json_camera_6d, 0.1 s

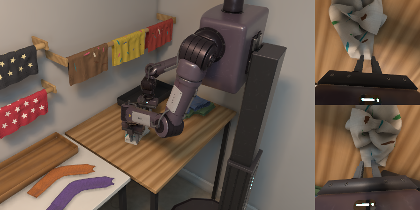R -60 69 1721, -6 89 45, -97 -16 20, 22. L -120 182 1544, 1 78 62, 93 23 -29, 22. Base. Camera 1822, 3 -84 -54
{"right": {"position": [-0.060, 0.069, 1.721], "rotation": [-0.250, 0.427, -0.869, -0.967, -0.162, 0.198], "gripper": 0.022}, "left": {"position": [-0.120, 0.182, 1.544], "rotation": [0.371, -0.580, 0.725, 0.929, 0.226, -0.294], "gripper": 0.022}, "base": [0.000, 0.000, 0.000]}

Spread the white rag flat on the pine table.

{"right": {"position": [-0.060, 0.070, 1.721], "rotation": [-0.240, 0.428, -0.871, -0.969, -0.154, 0.191], "gripper": 0.022}, "left": {"position": [-0.120, 0.183, 1.544], "rotation": [0.370, -0.585, 0.721, 0.929, 0.221, -0.297], "gripper": 0.022}, "base": [0.000, 0.000, 0.001]}
